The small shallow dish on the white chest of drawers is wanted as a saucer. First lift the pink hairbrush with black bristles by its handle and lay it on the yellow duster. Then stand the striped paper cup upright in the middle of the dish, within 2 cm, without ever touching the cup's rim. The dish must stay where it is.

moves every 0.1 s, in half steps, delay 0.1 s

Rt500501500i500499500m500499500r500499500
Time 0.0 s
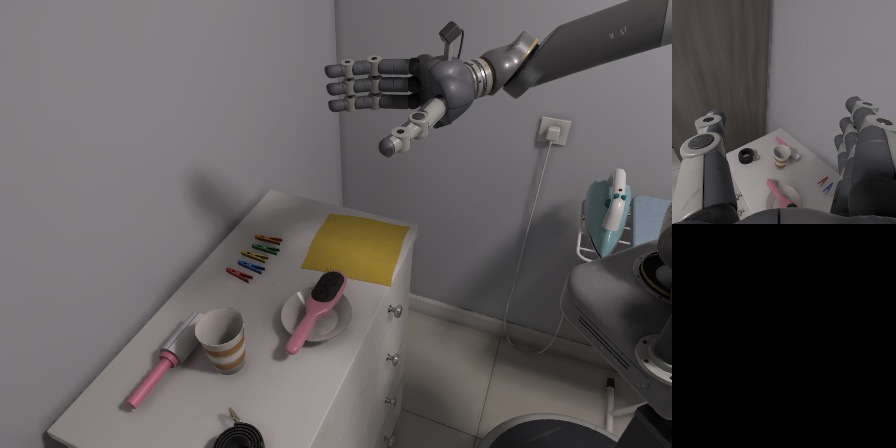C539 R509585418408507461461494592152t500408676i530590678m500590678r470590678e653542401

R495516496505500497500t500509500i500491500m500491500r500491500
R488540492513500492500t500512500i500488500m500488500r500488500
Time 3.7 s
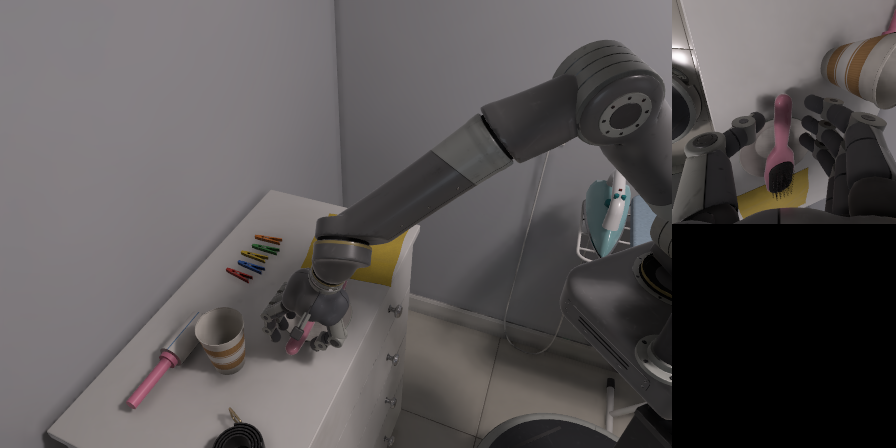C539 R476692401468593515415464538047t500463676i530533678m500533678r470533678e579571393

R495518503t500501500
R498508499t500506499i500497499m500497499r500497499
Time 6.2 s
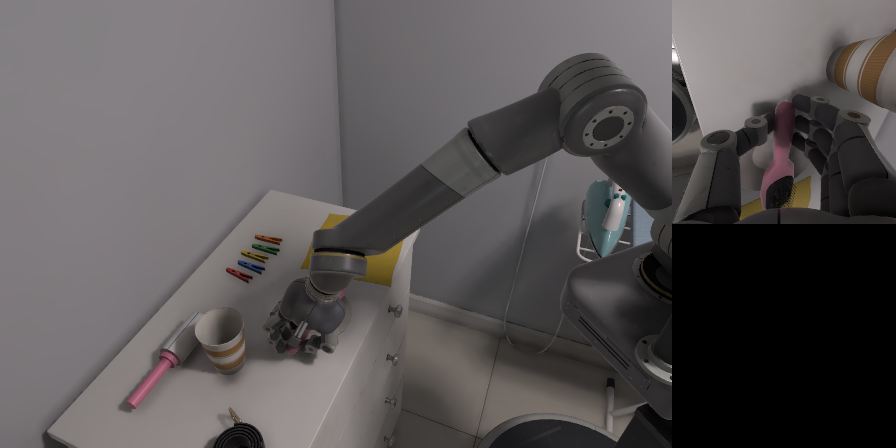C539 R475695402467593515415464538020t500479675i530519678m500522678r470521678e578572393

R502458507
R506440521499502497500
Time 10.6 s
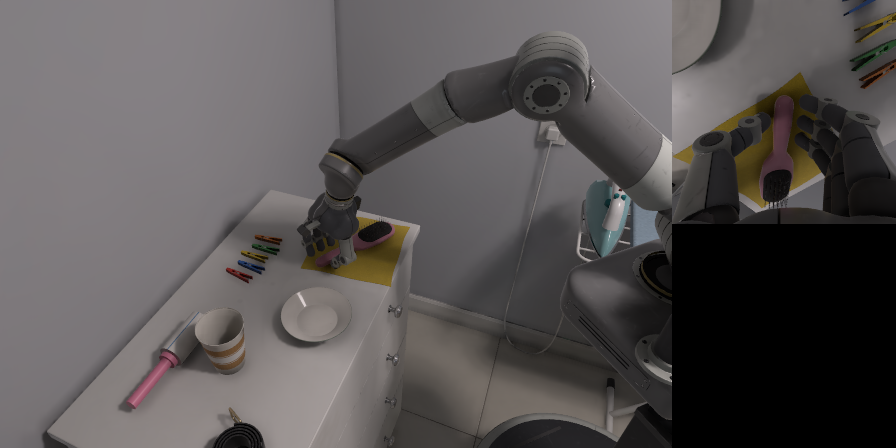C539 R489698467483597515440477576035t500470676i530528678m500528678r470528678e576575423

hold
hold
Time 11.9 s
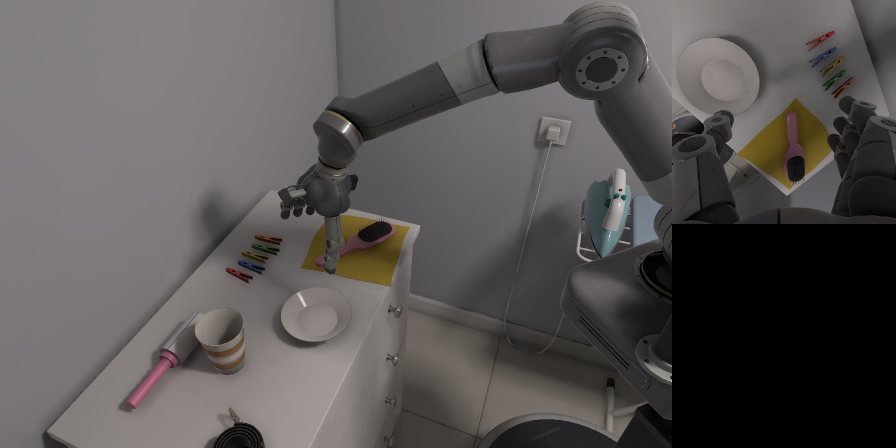C539 R481669445473596509460480589149t500413677i530586678m500585679r470587678e586564412

R454484414487520515500t500496499i500504500
R456484414485520514500m500503500
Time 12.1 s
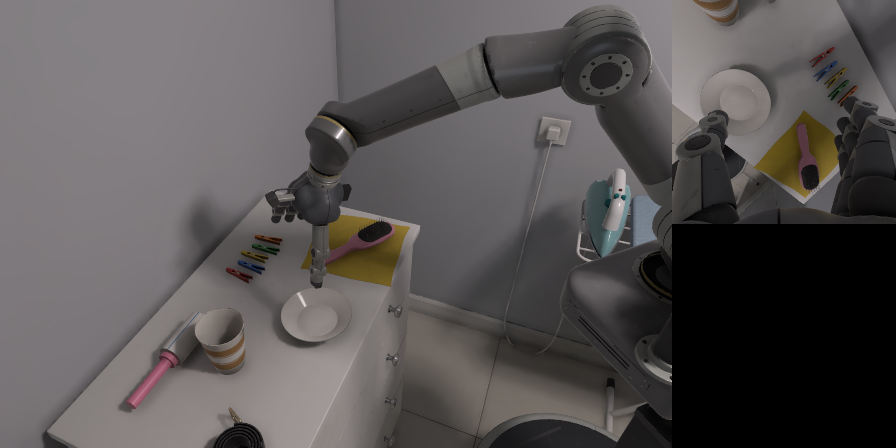C539 R475667436469595507469483593152t500410677i530589678m500589678r470591678e586564408

R456484416486520512500
R454484416486520512500
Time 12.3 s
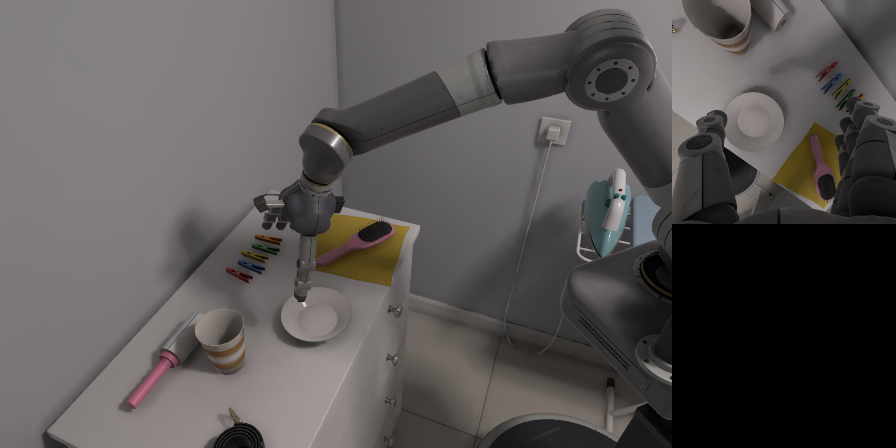C539 R470665426465594504477487597152t500408676i530591678m500591678r470591678e585565405

R454486416486520512500
R453488417486518510500
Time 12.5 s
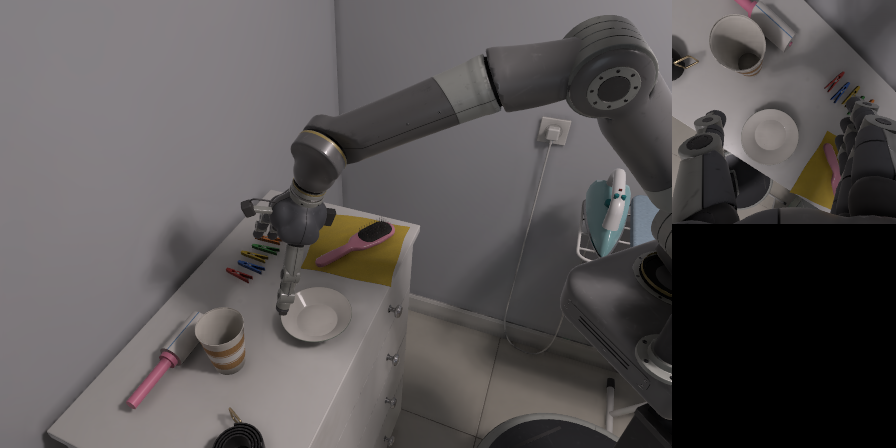C539 R465663417461592502486492599152t500407676i530591678m500591678r470591678e584566401

R455496424487514508500
R458504436489510507500
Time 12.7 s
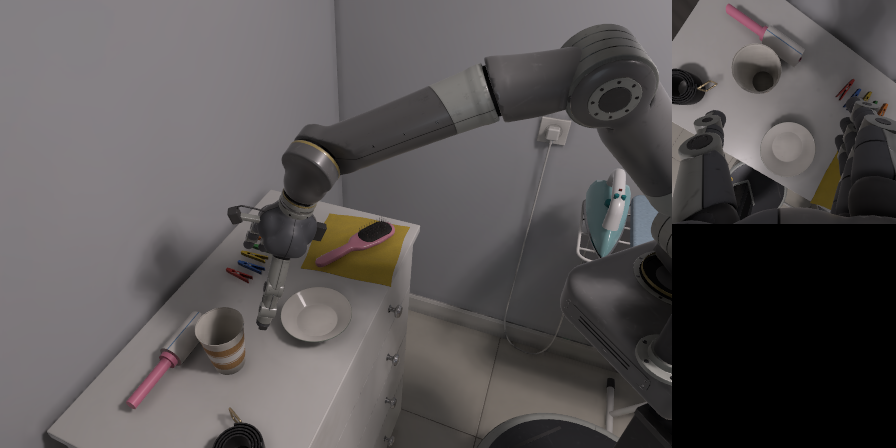C539 R460662408458591500493497600152t500407676i530591678m500591678r470591678e581568398

R467514458494506504500
R478520478
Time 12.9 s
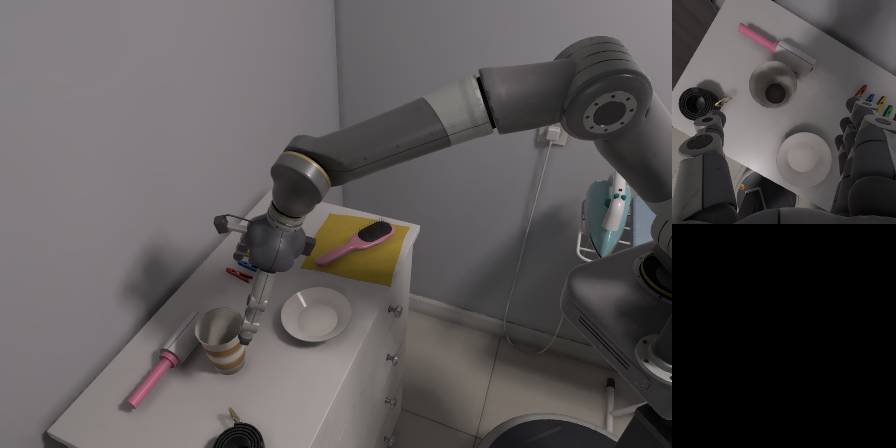C539 R455663401456590499496500600152t500407676i530591678m500590678r470591678e579571396

R489514490
hold
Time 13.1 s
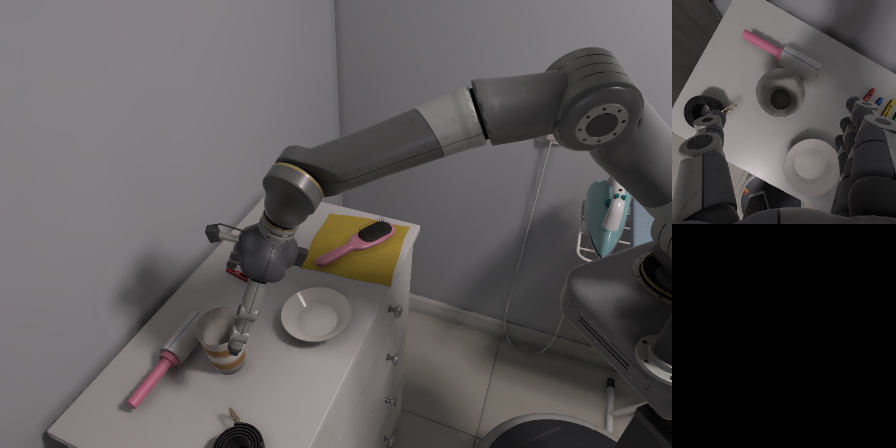C539 R453666399456590499497500600152t500407676i530591678m500590678r470591678e577573395

hold
hold
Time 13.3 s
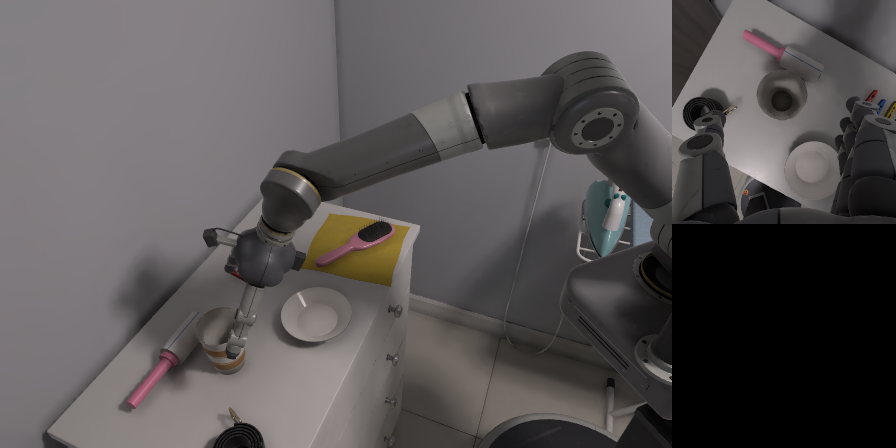C539 R453666399456590498497500600152t500407676i530591678m500590678r470591678e577573395

hold
hold
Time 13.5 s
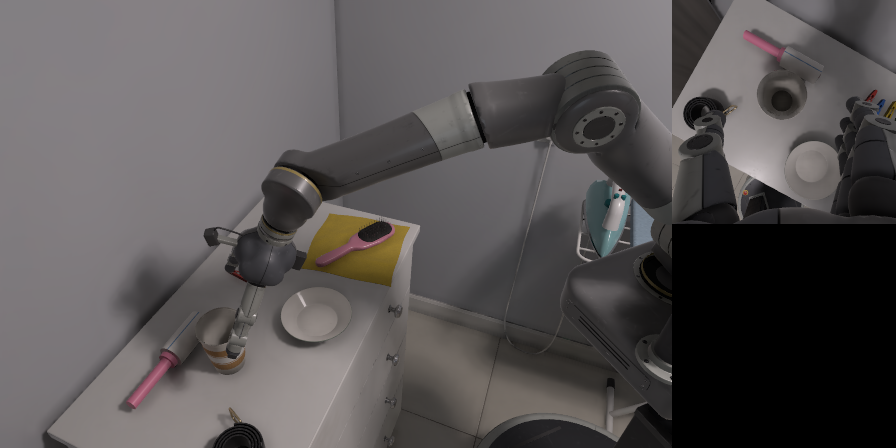C539 R453666399456590498496500600152t500407676i530591678m500590678r470591678e577573395

Ri500502499r500502499
Ri500511495r500511495
Ri500517491r500517491
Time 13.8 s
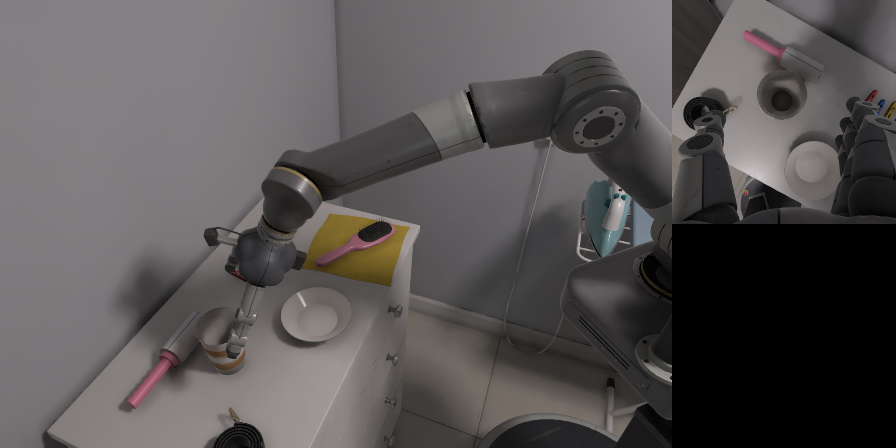C539 R453666399456590498496500600152t500407676i530594677m500590678r470594676e577572395

Ri500526484r500523487
Rr500520487
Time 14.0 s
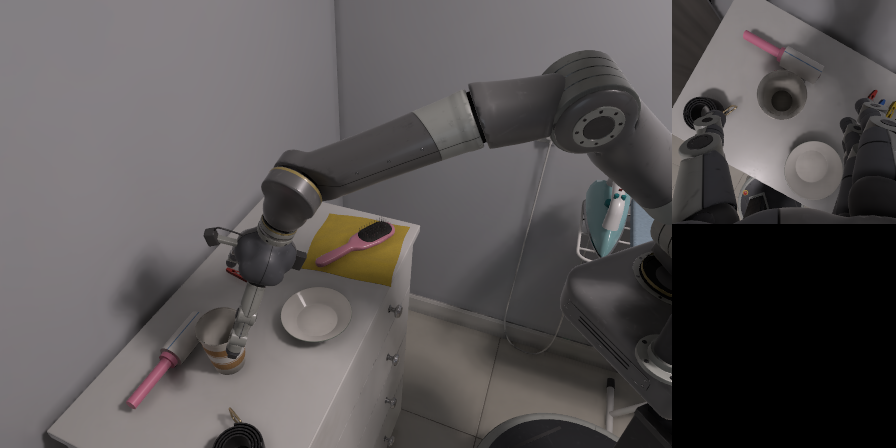C539 R453666399456590498496500600152t500407676i530608669m500590678r470608669e577572395

Ri500515488r500514490
Ri500509493r500510492
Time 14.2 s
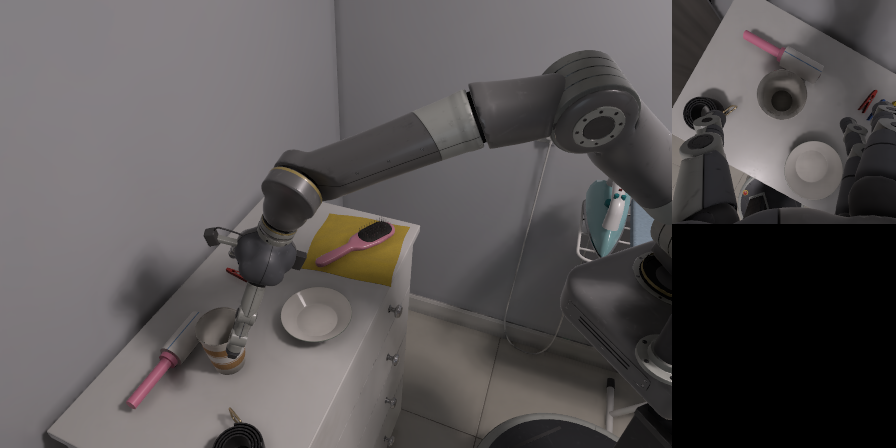C539 R453666399456590498496500600152t500407676i530619661m500590678r470618662e577572395

hold
hold
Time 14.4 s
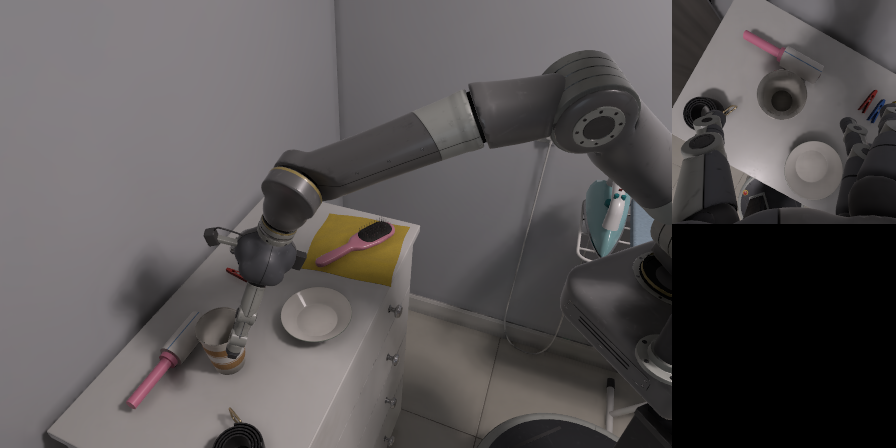C539 R453666399456590498496500600152t500407676i530625657m500590678r470624658e577572395

R494516500t500509500m500492500
R485532499t500512500m500488500
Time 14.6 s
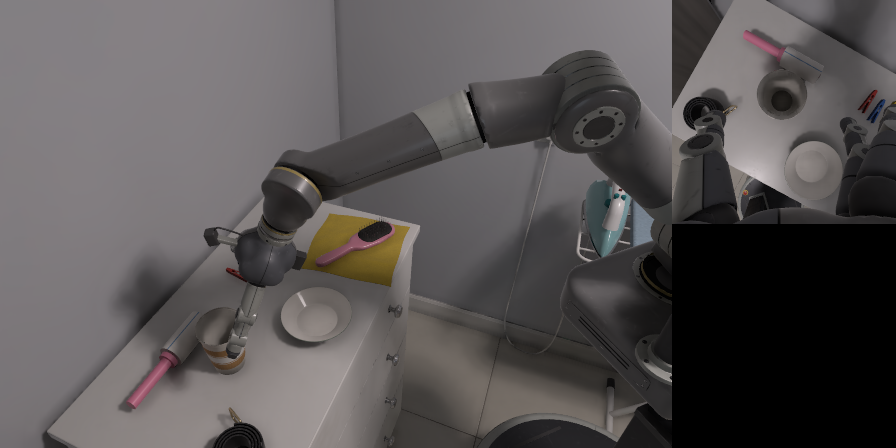C539 R453667399456590498496500600152t500410676i530625657m500588679r470624657e577573395

R480544498t500511500m500489500
R480548498t500509499m500490499
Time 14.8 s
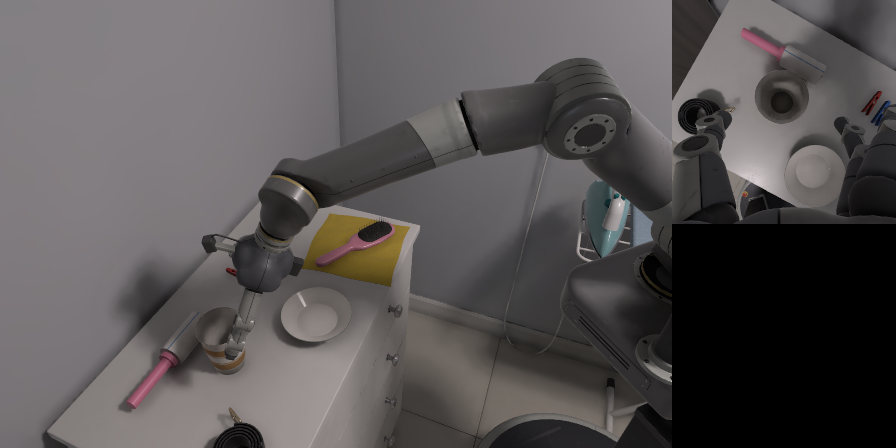C539 R450672399456590498496500600137t500418676i530625657m500579679r470624657e574577395

R479552500t500508499m500490499
R477550499t500507500m500490500
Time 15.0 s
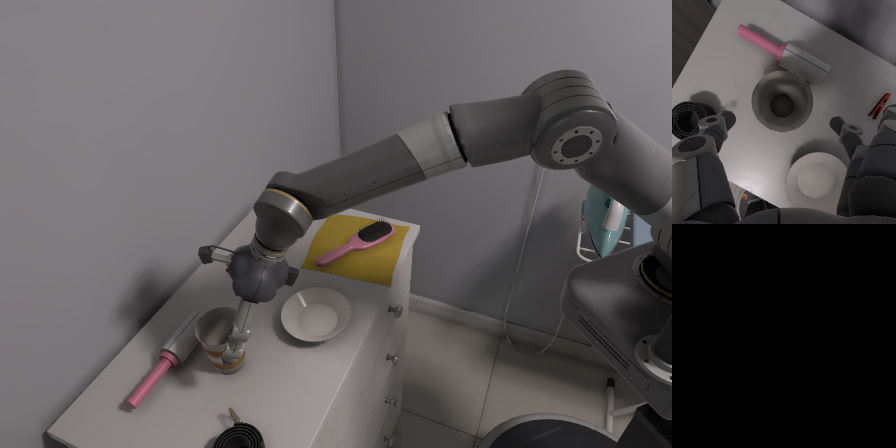C539 R448677399456590498496500600125t500423676i530625657m500572678r470624657e571581395

R479548500t500506500m500488500
R482542498t500507500m500489500
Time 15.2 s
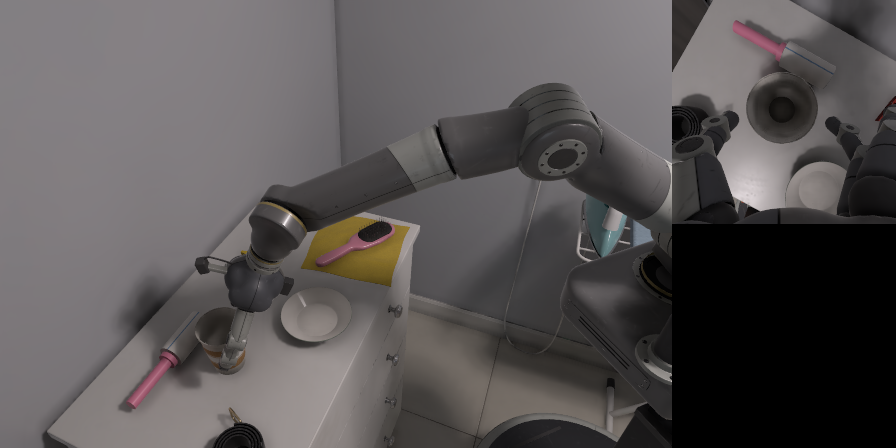C539 R445683398456590498496500600116t500427676i530625657m500566678r470624657e568585395

R486534498t500508500m500496500
R490528499t500508500m500496500
